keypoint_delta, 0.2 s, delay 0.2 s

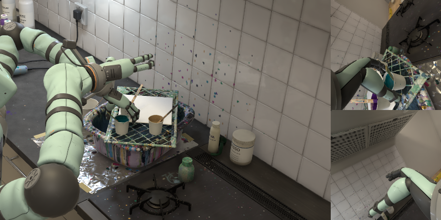R -54 546 1154, 19 19 96, 98 -15 -16, 81, tips 13 -10 103, 18 89 104, 3 90 105. L -88 886 1437, 5 96 28, -99 0 16, 71, tips 12 2 105, 18 -81 105, 3 -80 105. Camera 1052, 3 51 86, 100 -6 0

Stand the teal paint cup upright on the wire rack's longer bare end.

R500500500500500499500500499 L477430475504501498495501500t500499500i500501501m500500500
